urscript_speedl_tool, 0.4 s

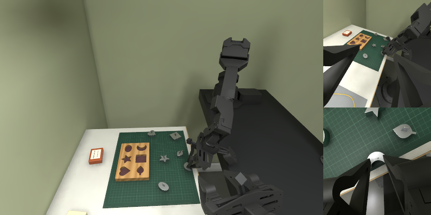R 107 549 481, -40 91 10, 21 -1 98, 25. L 116 348 262, -33 35 88, 94 10 31, 66. Camera 574, 0 53 85, 100 0 0

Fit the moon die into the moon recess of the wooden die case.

speedl(in_tool([0.000, 0.000, 0.000, 0.00, 0.01, 0.01]), a=5) # right
rq_move(237) # right
speedl(in_tool([0.000, 0.000, 0.000, 0.00, 0.00, 0.00]), a=5) # left
rq_move(0) # left
